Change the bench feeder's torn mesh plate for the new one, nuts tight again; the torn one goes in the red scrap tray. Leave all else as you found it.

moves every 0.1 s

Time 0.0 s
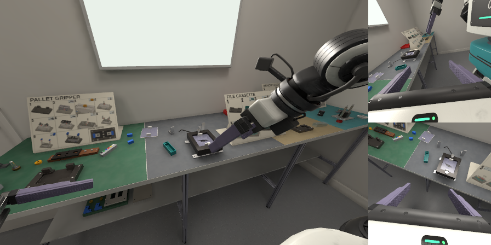C528 R531558327467583544584505554128e619509261 L449573287584527548547509412128e396602196 E467527

hold
R500498500 L500498500
R500491500e500491500 L500491500e500491500
R500483500e500482500 L500483500e500483499
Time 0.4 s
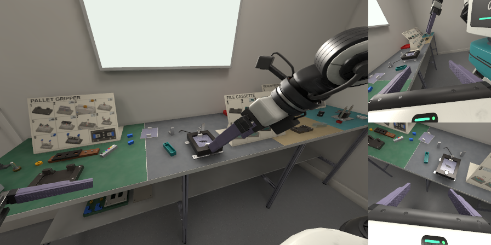C528 R531558327467583545584505554128e619510261 L449572287584527548547509412128e396603196 E467527

R500478500e500478500 L500478500e500478500
R500474500e500478500 L500474500e498477502
R500475500e500479500 L500475500e498477502
R500479500e500480500 L500479500e500479500
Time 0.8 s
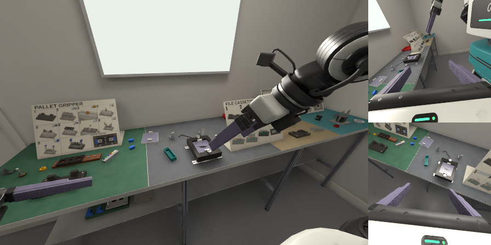C528 R531556327467583544584505554128e619509261 L449571287584527548547509412128e395602197 E467527

R500481500e500480500 L500481500e501481499
R500481500e500480500 L500480500e501481500
R500482500e500480500 L500481500e501481499
R500486500e501481500 L500486500e502482497
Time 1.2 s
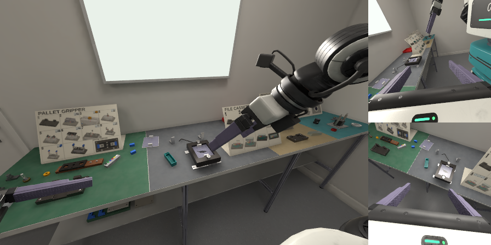C528 R531557327467583545584505554128e619510261 L449571287584527548547509412128e396602197 E467527

Re501489500
hold
hold
hold
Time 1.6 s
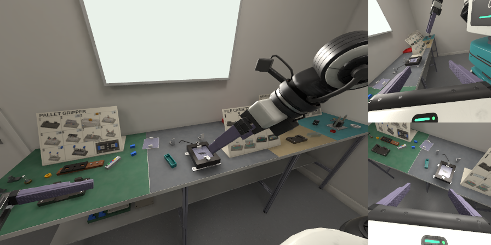C528 R531559327467583544584505554128e620509261 L449573287584527548547509412128e396602196 E467527

hold
hold
B501500495
B502500487
B504500478
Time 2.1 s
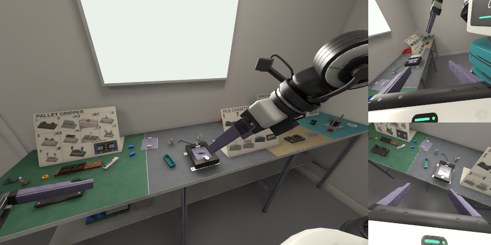C528 R531558327467583545584505554128e620509261 L449573287584527548547509412128e396602196 E467527

B505500470
B506500461
R501500500 B508500453
L501500501 B509499446
